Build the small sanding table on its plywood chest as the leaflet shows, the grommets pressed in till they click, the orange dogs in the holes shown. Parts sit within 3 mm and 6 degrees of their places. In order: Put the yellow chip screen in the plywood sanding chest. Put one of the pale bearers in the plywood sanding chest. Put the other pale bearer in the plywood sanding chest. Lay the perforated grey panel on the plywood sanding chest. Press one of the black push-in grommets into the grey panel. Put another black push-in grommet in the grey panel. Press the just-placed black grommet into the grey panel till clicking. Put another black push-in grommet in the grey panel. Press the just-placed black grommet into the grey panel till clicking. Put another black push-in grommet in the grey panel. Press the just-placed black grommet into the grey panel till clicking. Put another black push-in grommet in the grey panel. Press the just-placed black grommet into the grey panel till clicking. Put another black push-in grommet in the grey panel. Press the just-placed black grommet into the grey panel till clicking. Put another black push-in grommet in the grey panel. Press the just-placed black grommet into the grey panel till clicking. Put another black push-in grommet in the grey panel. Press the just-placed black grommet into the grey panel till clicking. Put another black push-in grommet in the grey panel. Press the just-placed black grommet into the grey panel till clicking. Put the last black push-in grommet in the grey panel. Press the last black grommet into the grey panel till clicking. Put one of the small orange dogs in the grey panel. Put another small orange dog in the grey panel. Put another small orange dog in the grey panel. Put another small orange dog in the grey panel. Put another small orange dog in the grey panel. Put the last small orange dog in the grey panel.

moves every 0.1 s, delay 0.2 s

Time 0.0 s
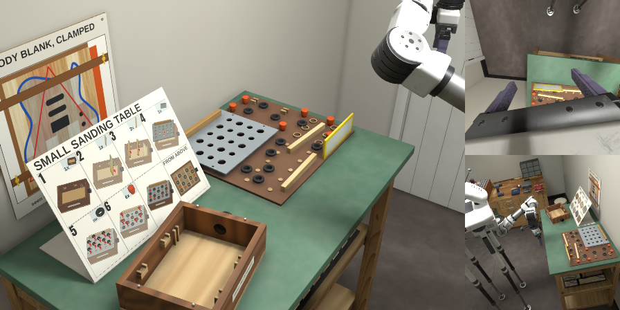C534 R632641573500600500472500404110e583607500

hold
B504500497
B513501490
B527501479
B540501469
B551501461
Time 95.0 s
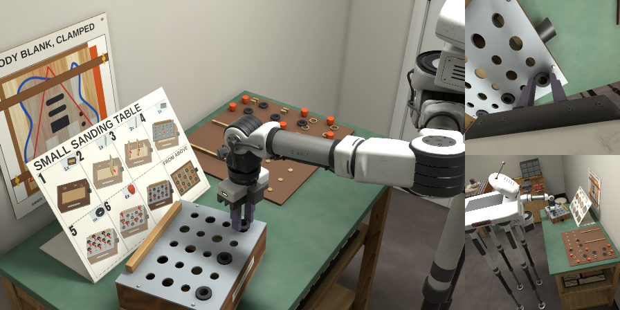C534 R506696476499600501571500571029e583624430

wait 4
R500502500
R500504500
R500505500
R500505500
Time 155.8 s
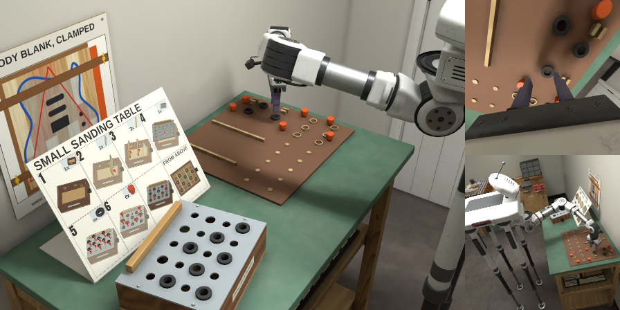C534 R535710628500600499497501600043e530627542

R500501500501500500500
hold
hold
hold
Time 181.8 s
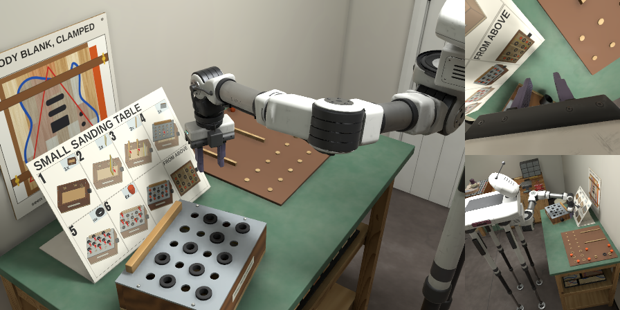C534 R489695530500600500592500540043e544622460

R516506552500500501500
R517507552
R517507551
R516506551
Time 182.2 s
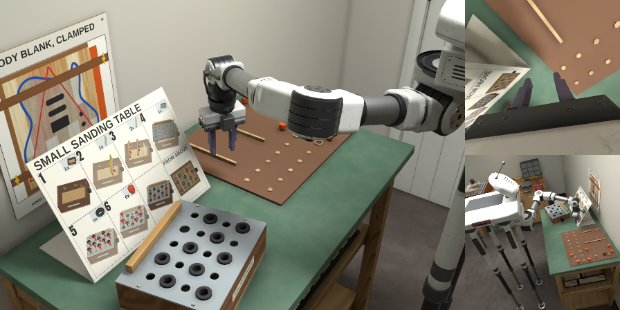C534 R497698555500600500592500540043e536622473

R516506552
R517506552
R517506552
R517506551501500500500
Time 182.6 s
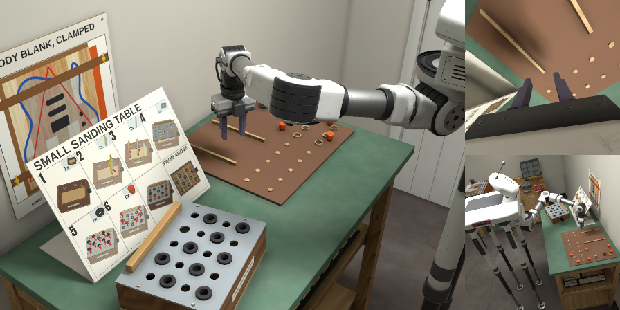C534 R503700575500600500592500540043e529623490

R517506551
R517506552
R517507552
R517507551
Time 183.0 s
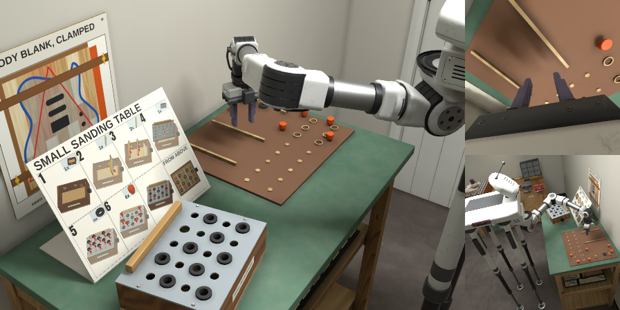C534 R511703600500600500592500540043e525626509

R516506551
R517506551
R517506552
R517506552
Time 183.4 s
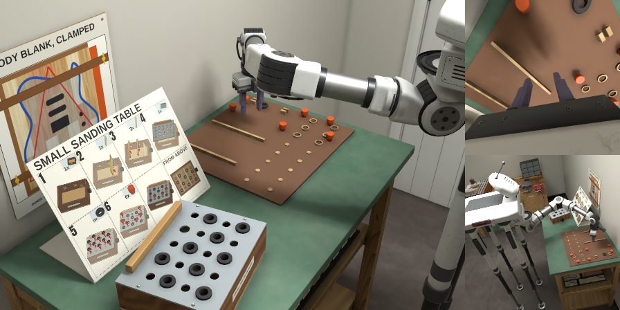C534 R517706619500600500592500540043e526630531

R517506550
R516506547
R513506539
R509506529
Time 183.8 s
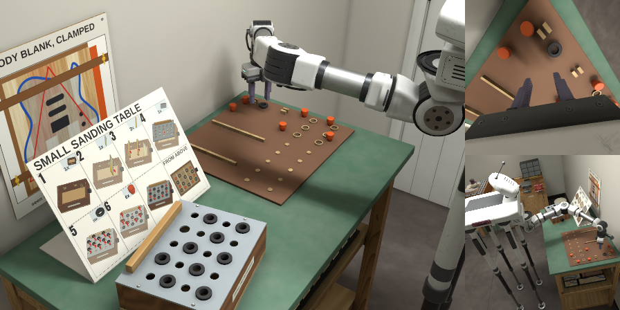C534 R524708641500600500592500540043e533634552

R504505516501500500500
R501504506
R500503501
hold
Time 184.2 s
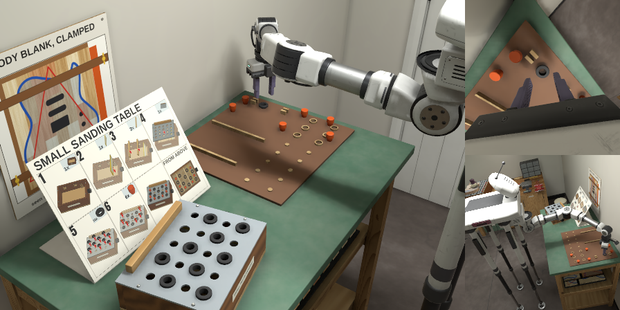C534 R526711649500600501592500540043e537637560

R500500500
hold
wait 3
R500504500
R500508501
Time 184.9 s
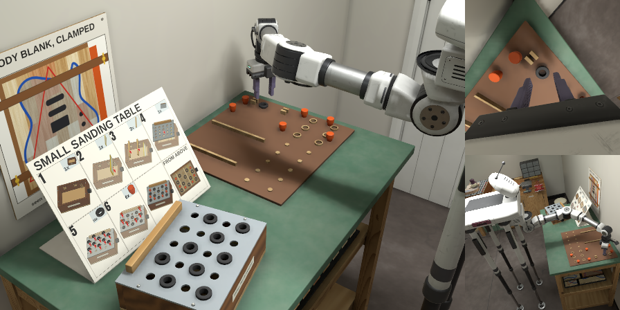C534 R526711649500600501592500540043e537637560

R500514501
R499518500
R500516500
R500511500
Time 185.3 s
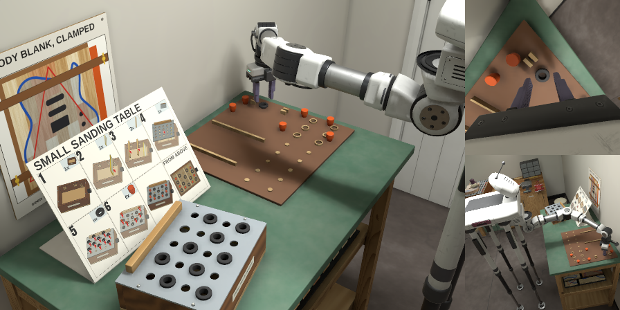C534 R526716649500600501592500540043e537640560

R500505500
hold
hold
R500500500499500500460
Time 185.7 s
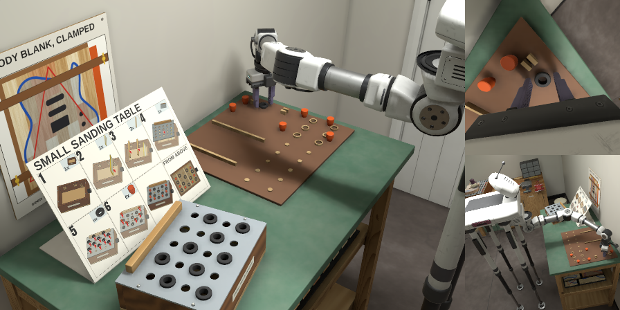C534 R526719649500600501592500540043e537642561

R500500500499500500460
R500500500500500500460
hold
hold
R500500500500500500468
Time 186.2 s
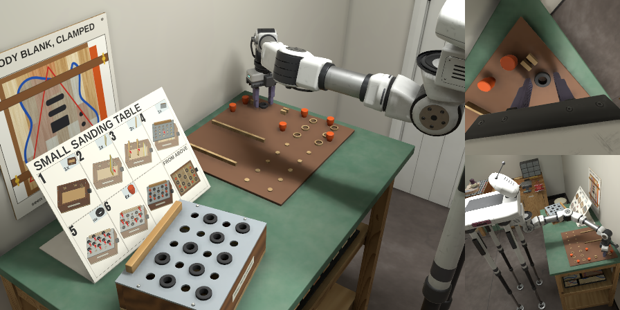C534 R526719649500600500592500540035e538642561

hold
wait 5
R500494500
R499488497
R496486488
